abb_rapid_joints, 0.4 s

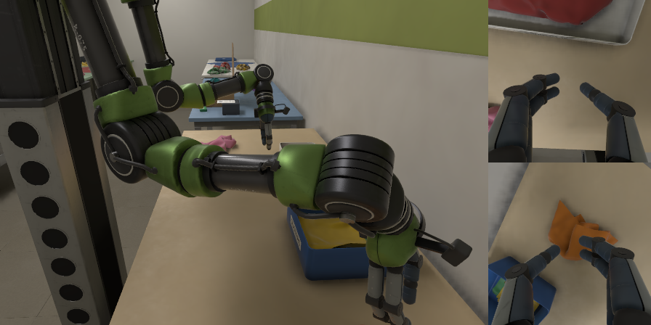R joints 36 14 88 41 -79 98, 569 -482 165, 23 -13 -96, -75 -66 -9, 28, tips 0 -23 145, 12 22 147, -12 22 147. L joints 18 1 101 41 -107 81, 470 271 131, 9 0 -100, 0 -100 0, 30, tips 0 24 145, 12 -23 146, -12 -23 146. Torso joints 732. Base. Camera 333 -788 524, 4 91 -40, 100 -5 0
T_ROB_R: MoveAbsJ [35.9,14.3,87.7,41.3,-78.7,97.9], vmax, fine, tool0;
T_ROB_R: g_MoveTo 28.2;
T_ROB_R: Set_thumb [0.0,-23.0,145.3];
T_ROB_R: Set_index [11.5,22.3,146.9];
T_ROB_R: Set_middle [-11.5,22.4,146.6];
T_ROB_L: MoveAbsJ [18.3,1.1,100.9,41.4,-106.9,80.7], vmax, fine, tool0;
T_ROB_L: g_MoveTo 30.2;
T_ROB_L: Set_thumb [0.0,24.3,145.2];
T_ROB_L: Set_index [11.5,-23.3,146.4];
T_ROB_L: Set_middle [-11.5,-22.8,146.3];
Set_torso [732.4];
Set_base [0.0,0.0,0.0];

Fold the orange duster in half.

T_ROB_R: MoveAbsJ [35.7,14.6,85.1,41.6,-76.9,97.1], vmax, fine, tool0;
T_ROB_R: Set_thumb [0.0,-24.0,145.1];
T_ROB_R: Set_index [11.5,22.8,146.9];
T_ROB_R: Set_middle [-11.5,22.2,146.7];
T_ROB_L: g_MoveTo 30.5;
T_ROB_L: Set_thumb [0.0,24.5,145.2];
T_ROB_L: Set_index [11.5,-23.5,146.4];
T_ROB_L: Set_middle [-11.5,-23.6,146.2];
Set_base [0.1,-0.2,0.0];
